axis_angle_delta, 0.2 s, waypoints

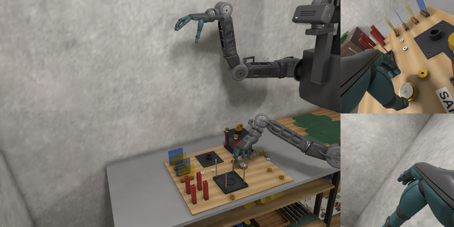R 666 -286 709, 59 -6 -80, 80 -7 59, 96, tips 15 -12 123, 21 106 124, 4 106 125, -13 107 122. L 491 -53 68, 0 0 -100, -99 -11 0, 56, tips 15 -11 125, 24 -82 126, 7 -82 125, -10 -40 66. Base. Camera 1131 877 830, -25 -88 -39, -94 31 -10

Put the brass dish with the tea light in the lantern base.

left position: 0.0 -0.1 0.2; rotation: 0.00 0.00 1.00 8.5; gripper: 5.9; thumb: 0.0 0.1 0.0; index: 0.0 -0.1 0.0; middle: 0.0 -0.1 0.0; ring: 0.0 0.0 -0.1
